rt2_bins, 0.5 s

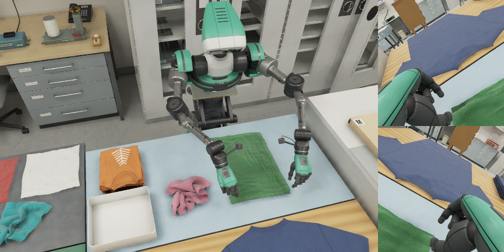R 787 -92 880, 10 22 -97, 99 9 13, 17, tips 15 24 124, 15 69 125, 7 44 74, -10 40 66, -22 39 59. L 786 185 878, 11 -20 -97, -99 6 -12, 17, tips 15 -24 124, 15 -69 125, 6 -43 75, -10 -40 66, -22 -39 60. Base. Camera 1510 -416 2077, -69 12 -71, 17 98 -1

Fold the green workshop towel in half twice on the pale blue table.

0 130 129 122 126 132 122 226 128 132 127 128 124 127 128 127 127 128 128 128 128 128 128 130 124 122 129 133 134 224 128 125 127 128 131 127 128 128 127 128 128 128 128 128 128 128 128 128
